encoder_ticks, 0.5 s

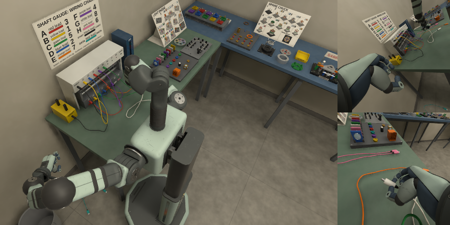R joints 115 5 -16 103 26 -7 138, 452 -470 921, 51 -29 -81, -73 -65 -23, 2, tips 14 28 89, 16 48 91, 6 38 53, -8 35 47. L joints 170 44 -38 118 -38 -36 -70, 393 301 1102, 5 -41 -91, -67 66 -34, 14, tips 14 -21 90, 14 -58 91, 6 -37 62, -8 -34 55. Torso joints 807. Base. Camera -202 490 2106, 24 -57 -79, -87 -49 8
3361,2101,1869,3215,2341,1973,3623,2,14,28,89,16,48,91,6,38,53,-8,35,47,3978,2554,1618,3396,1621,1639,1252,14,14,-21,90,14,-58,91,6,-37,62,-8,-34,55,807,0,0,2048

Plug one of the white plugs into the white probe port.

3391,2150,1833,3222,2193,2139,3405,0,16,42,82,18,34,82,6,38,53,-8,35,48,3978,2554,1618,3396,1621,1639,1252,13,14,-21,90,14,-58,91,6,-36,62,-9,-34,56,807,0,0,2048
